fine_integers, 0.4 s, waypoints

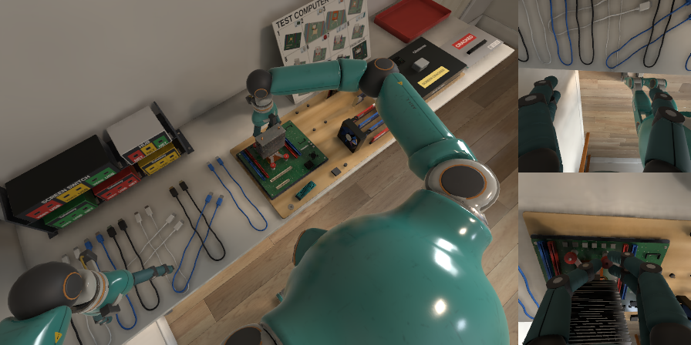R 541 -132 67, -3 -6 -100, 11 -99 5, 7, tips 0 -12 145, 12 12 147, -12 12 147. L 303 384 218, 0 0 -100, 0 -100 0, 126, tips 0 75 145, 12 -74 147, -12 -74 147. Base. Camera 133 149 795, 38 -21 -90, -58 -81 -5
54074,-13183,6718,30831,1692,-499,749,0,-1238,14548,1151,1200,14698,-1152,1242,14678,30304,38443,21773,31412,-2,-6,12610,0,7513,14545,1151,-7407,14654,-1152,-7407,14654,0,0,0

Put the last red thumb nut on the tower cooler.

54067,-13196,5600,30840,1701,-498,0,0,-844,14449,1152,722,14522,-1152,741,14478,30306,38437,21776,31412,-1,-6,12610,0,7513,14545,1151,-7407,14654,-1152,-7407,14654,8,8,0
